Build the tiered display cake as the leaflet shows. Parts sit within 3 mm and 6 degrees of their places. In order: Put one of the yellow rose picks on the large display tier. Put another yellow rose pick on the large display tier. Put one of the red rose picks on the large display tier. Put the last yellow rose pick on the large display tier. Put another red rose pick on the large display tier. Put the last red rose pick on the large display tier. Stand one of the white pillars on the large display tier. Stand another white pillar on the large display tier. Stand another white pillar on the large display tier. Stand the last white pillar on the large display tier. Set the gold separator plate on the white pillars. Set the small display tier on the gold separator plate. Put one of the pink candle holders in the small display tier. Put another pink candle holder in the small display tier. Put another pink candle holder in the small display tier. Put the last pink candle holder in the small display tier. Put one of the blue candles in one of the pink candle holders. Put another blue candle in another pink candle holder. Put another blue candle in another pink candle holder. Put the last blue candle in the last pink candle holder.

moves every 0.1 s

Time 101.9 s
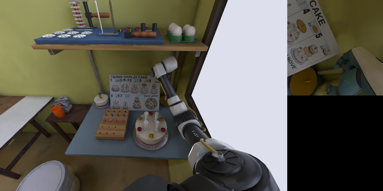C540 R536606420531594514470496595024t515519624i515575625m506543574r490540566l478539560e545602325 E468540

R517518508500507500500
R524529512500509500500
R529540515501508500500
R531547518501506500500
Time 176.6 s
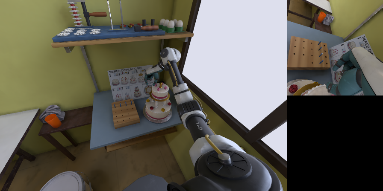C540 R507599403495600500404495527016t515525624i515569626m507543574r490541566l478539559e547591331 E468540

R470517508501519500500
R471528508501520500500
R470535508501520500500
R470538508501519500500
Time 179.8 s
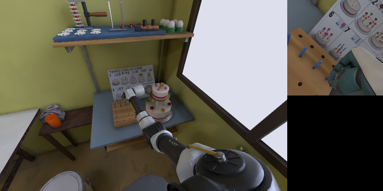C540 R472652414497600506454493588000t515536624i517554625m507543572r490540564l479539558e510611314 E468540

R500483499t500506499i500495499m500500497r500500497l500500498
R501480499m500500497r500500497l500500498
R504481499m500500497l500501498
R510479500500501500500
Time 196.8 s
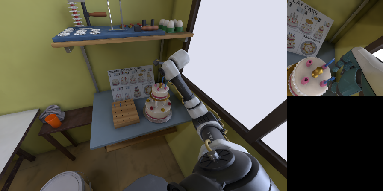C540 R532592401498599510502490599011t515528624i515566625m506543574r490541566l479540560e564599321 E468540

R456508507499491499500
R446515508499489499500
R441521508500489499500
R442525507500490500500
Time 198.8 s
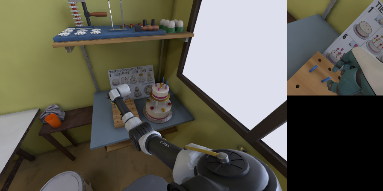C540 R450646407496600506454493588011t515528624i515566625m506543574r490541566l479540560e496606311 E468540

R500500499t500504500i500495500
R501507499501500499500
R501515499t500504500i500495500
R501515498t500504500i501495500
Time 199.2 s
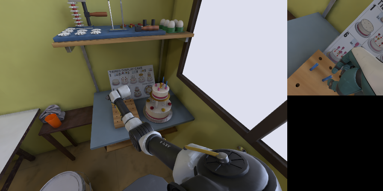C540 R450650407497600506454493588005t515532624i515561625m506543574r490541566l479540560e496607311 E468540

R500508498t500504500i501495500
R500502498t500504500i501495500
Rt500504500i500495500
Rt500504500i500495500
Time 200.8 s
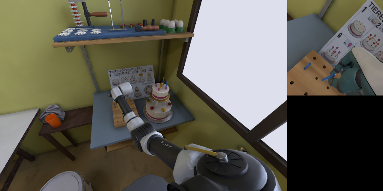C540 R454643408497600507455493589000t515537624i516554626m506543569r490541560l478541555e499608311 E468540

R536464500500504500500
R541460501500505500500
R543459501500507500500
R544459501500507500500
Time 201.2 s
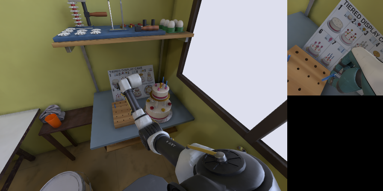C540 R471626409497600507462492592000t515537624i516554626m506543569r490541560l478541555e507610314 E468540

R544458500500508500500
R543459500499508500500t501507498m500500499
R543459500499508499500t501506498
R544459499500508499500
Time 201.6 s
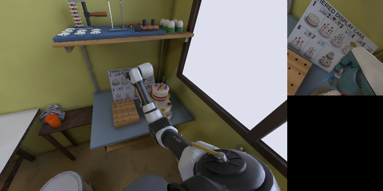C540 R490610409498600507473493596000t515537624i516554626m506543568r490541560l478541555e518608320 E468540

R545459499500509500500
R544461499500508500500
R543462498500507500500
R537468497500505500500
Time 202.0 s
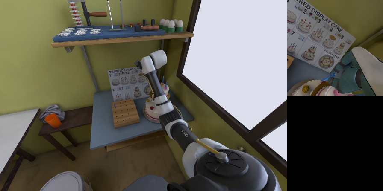C540 R507596409499600507483493598000t515537624i516554626m506543568r490541560l478541555e531602326 E468540

R531476497500503499500
R521487498
R513495498
R506498498
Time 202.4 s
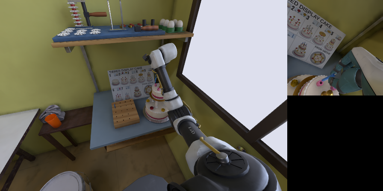C540 R519588409500600507487493599000t515537624i516554626m506543568r490541560l478541555e540598328 E468540

hold
hold
hold
R500500498
R500502498500500501500
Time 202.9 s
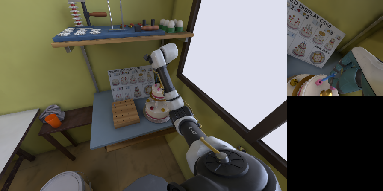C540 R519588409500600507487493599000t515537624i516554626m506543568r490541560l478541555e541598328 E468540

R500504498
R500504498499500501500
R500504498
R499504498
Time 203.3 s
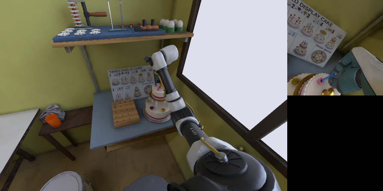C540 R520591409499600506487494599000t515537624i516554626m506543568r490541560l478541555e542599327 E468540

R499504498
R499504498
R500504498
R500503499
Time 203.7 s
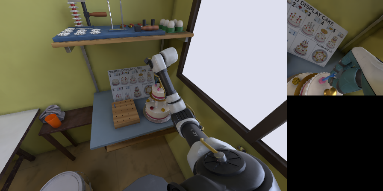C540 R519593408499600506487494599000t515537624i516554626m506543568r490541560l478541555e543601326 E468540

R500503499
hold
R499500498
hold
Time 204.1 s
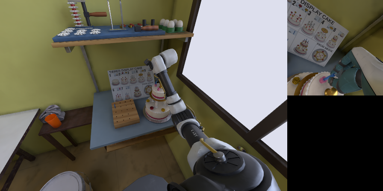C540 R520594409499600506487494599000t515537624i516554626m506543568r490541560l478541555e543601326 E468540

hold
hold
Rt500503499i500497499
Rt500501500i500499500
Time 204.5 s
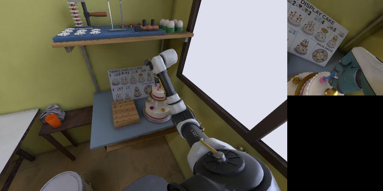C540 R519595409499600506487494599000t515537624i516554626m506543568r490541560l478541555e543601326 E468540

Rt500498500i500502500
Rt500496500i499504500
Rt500492500i499509499m500500501r500500501l500500501
Rt500492500i499510500m500500502r500500502l500500502
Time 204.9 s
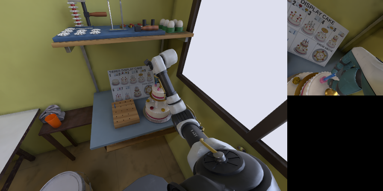C540 R519595409499600506487494599006t515531624i516560625m506544568r490541561l478541555e543601326 E468540

Rt500496500i499507500m500500505
Rr500500502l500500502
Rm500500502r500500502
Rm500500502r500500502
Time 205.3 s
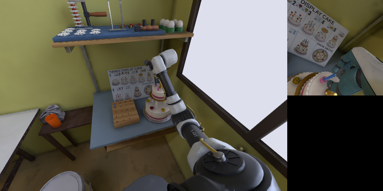C540 R519595409499600506487494599011t515529624i515566626m506543572r490541563l478541557e543601326 E468540

Ri500499500r500500502l501499501
hold
Rr500499501
Rr500499501l500499501
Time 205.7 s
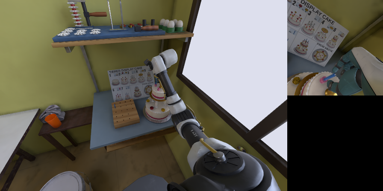C540 R519595409499600506487494599010t515529624i515565626m506543574r490540565l479540559e543601326 E468540

R498497498
R494496498501499500500
R487497498501497500500
R473502497500495500500l501500500
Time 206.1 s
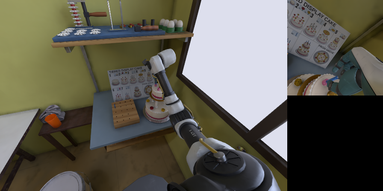C540 R516594408498600507485493599010t515529624i515565626m506543574r490540566l478539559e541602326 E468540

R460510497500493500500
R448518497500492500500
R443525496500492500500
R442531495500494500500
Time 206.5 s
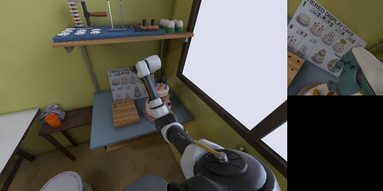C540 R494603407497600506474494596010t515529624i515565626m506543574r490540566l479539559e524605323 E468540

R444534495501496499500
R445537496501497500500
R446538496501496500500
R446538495501495500500
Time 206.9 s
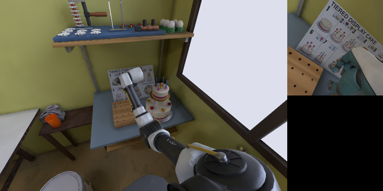C540 R471620406498600506468493595010t515529624i515565626m506543574r490540566l479539559e507609315 E468540

R445537494501494500500
R445537494500493500500
R448536495500493500500
R452535495501493501500
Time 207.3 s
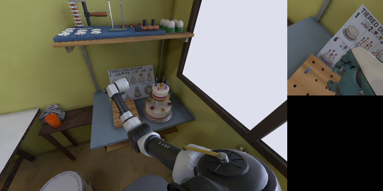C540 R449636405498600506459494591010t515529624i515565626m506543574r490540566l479539559e495607310 E468540

R461531496501494501500
R474524497501496501500
R486515498501498500500
R495507498
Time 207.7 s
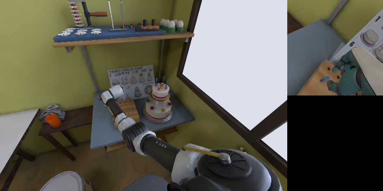C540 R439646404497600507454493589010t515529624i515565626m506543574r490540566l479539559e490603309 E468540

hold
R500498499500500501500
hold
hold
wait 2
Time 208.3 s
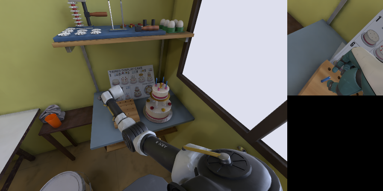C540 R439646404496600506454493589010t515529624i515565626m506543574r490540566l479539559e490603309 E468540

R501498498
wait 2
R500498499
hold
Rt500502500i500497500
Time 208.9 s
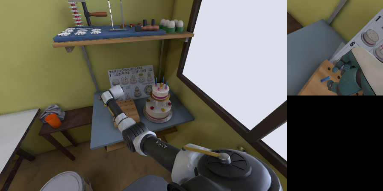C540 R439646404496600506454493589010t515529624i515565626m506543574r490540566l479539559e490603309 E468540

R499504498t500505500i500494500
R499513498500499499500
R499515498t500504500i501494500
R500510499t500504500i501494500
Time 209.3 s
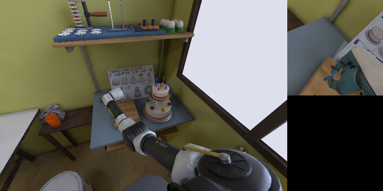C540 R439651404497600506453493588001t515534624i516558626m506543574r490540566l479539559e490603309 E468540

R500504499t500504500i501494500
Rt500504500i501494499
Rt500501500i500497499
Rt501505498i501494498m500500499r500500499l500500499
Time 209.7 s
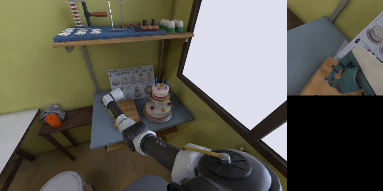C540 R439652404497600506453493588000t515535625i516554626m506543574r490540566l479539559e490603309 E468540

Rt501506498i501494498m500500497r500500497l500500498
Rt501507498i501493498l501500497
Rm500500497r500500497
Rm500500497r500500497l501501497
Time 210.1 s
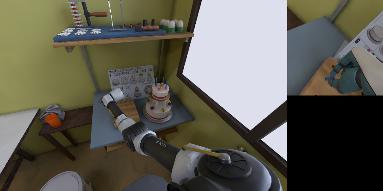C540 R439652404497600506453493588000t515536624i516554626m506543570r490540562l479539556e490603309 E468540

R500491498m500500497
R500482498
R502478498m500501498r500501498l500501499
R506480498
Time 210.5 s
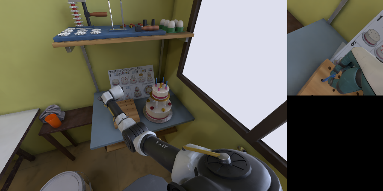C540 R440646404497600506453493588000t515536624i516553626m506544567r490540560l479540554e490603309 E468540

R517477497
R529471496500499500500
R542464495
R551458494500501500500
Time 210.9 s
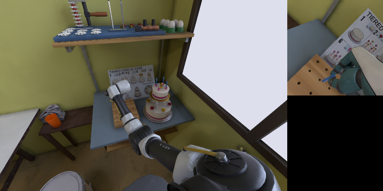C540 R454634402497600507453493588000t515536624i516554626m506544567r490541559l479541554e496609308 E468540

R555455493500503500500
R555455493499504500500
R554455493499505500500
R555455493499506499500
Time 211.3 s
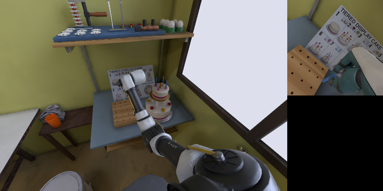C540 R477616400497600507459492591000t515536624i516554626m506544567r490541559l479541554e509613312 E468540

R556455493499507499500
R557456494500509500500
R557457494500510500500
R559458494499510500500
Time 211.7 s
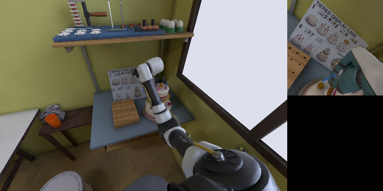C540 R501598398498600507471493595000t515536624i516554626m506544567r490541559l479541554e527610320 E468540

R556463495499510500500
R552470495500511500500
R541480495500510499500
R528490496500507499500
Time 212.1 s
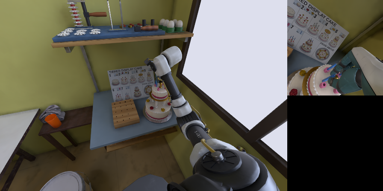C540 R520588396499600507485493599000t515536624i516554626m506544567r490541559l479541554e549602324 E468540

R514496498
R504497499500501500500
hold
hold
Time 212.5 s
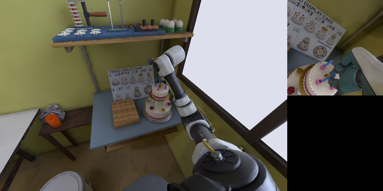C540 R523588396499600507486493599000t515536624i516554626m506544567r490541559l479541554e554601324 E468540

R499499499
hold
hold
R500499498
R499499498
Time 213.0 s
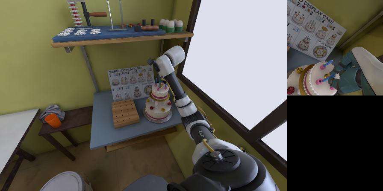C540 R523588396500600507486493599000t515536624i516554626m506544567r490541559l479541554e555601323 E468540

hold
hold
hold
R499500499500500501500
R499502500499500501500
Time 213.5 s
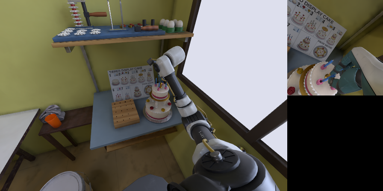C540 R523589396499600507486493599000t515536624i516554626m506544567r490541559l479541554e555601323 E468540

R499503500499500501500
R499504500499500501500
R499504499
R499504498
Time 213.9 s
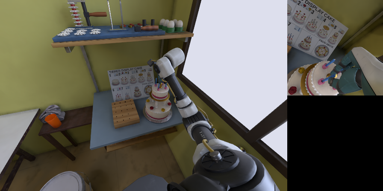C540 R523591397498600505487495599000t515536624i516554626m506544567r490541559l479541554e556601323 E468540

R499504498
R500504499
R500503499
R500503499
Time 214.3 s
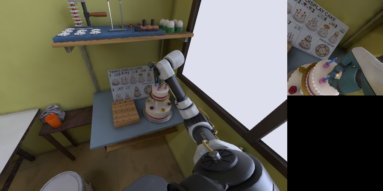C540 R523593397498600505486495599000t515536624i516554626m506544567r490541559l479541554e557602321 E468540

R499502498
hold
R499499499
hold
hold
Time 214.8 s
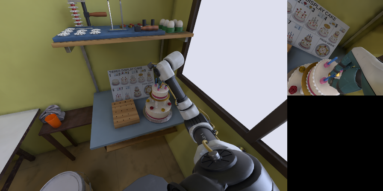C540 R523594397498600505486494599000t515536624i516554626m506544567r490541559l479541554e558603321 E468540

hold
hold
R499498498
R498497498
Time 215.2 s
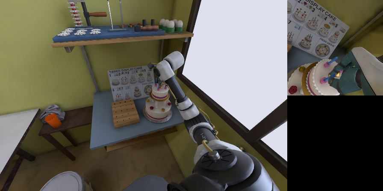C540 R523594397498600505486494599000t515536624i516554626m506544567r490541559l479541554e558603321 E468540

hold
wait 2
Ri501494498m500500499r500501499
Rt501503499i501497499
Rt500499500i500501500m500500501r500499500
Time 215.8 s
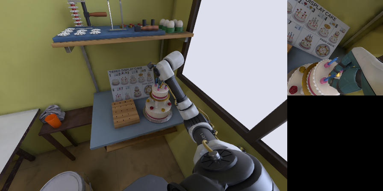C540 R523594397498600505486495599000t515536624i516554626m506544566r490541559l479541554e557603321 E468540

Rt500497500i500502500m500500501r500499500
Rt500496500i499504500
Rt500491500i498511499m500500502r500500502l500500502
Rt500494500r500499503
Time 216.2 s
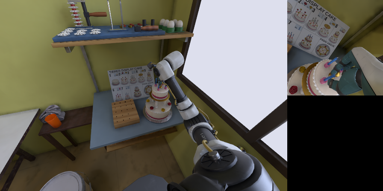C540 R523594397498600505486495599005t515531624i516559626m506544568r490540560l479541554e557603321 E468540

Rt500498500i499507500m500500502r500498503l500500503
Ri500502500m500500502r500500502
Rm500500502r500500502
Rm500500502r500500502l500500501
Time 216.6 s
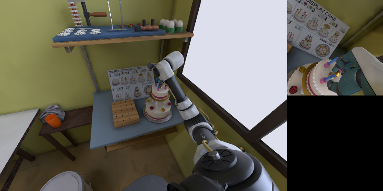C540 R523594397498600505486495599011t515529624i515565625m506544571r490539563l478541557e557603321 E468540

Rm500500502r500500502
Rm500500502l500499501
Rt500498500i500501500r500501502l501498502
R499493499t500490500i500509500m500500502
R499484499500499500500
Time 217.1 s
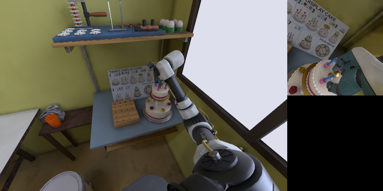C540 R523592397498600505486494599018t515523624i515570625m506544574r491540566l479539560e557602321 E468540

R498477496500497500500m500499501
R498475491500496500500
R497474485500499500500
R497472480500502500500
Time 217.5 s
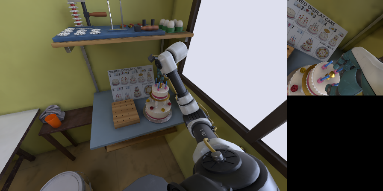C540 R522583393497600505484495599024t515519624i515574625m506543574r491540566l479539560e556598325 E468540

R496476481501503500500
R497486486
R498494492500501500500
hold
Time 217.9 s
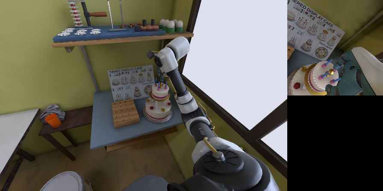C540 R521578388497600506486494599024t515519624i515574625m506543574r491540566l479539560e554597326 E468540

hold
hold
hold
hold
